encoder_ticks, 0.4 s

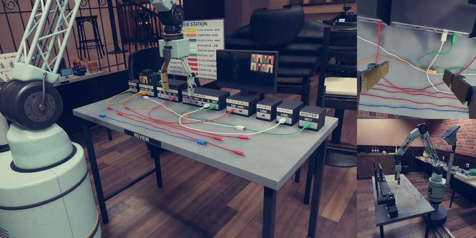R joints -1 27 116 0 36 1, 684 13 115, 0 0 -100, -1 -100 0, 150. Torso joints 17. Base. Camera -251 -874 466, 67 65 -36, 67 -74 -8
2036,2356,3370,2051,2463,2062,150,17,0,0,2048

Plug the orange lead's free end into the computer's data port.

2038,2359,3377,2046,2454,2219,110,17,0,0,2048
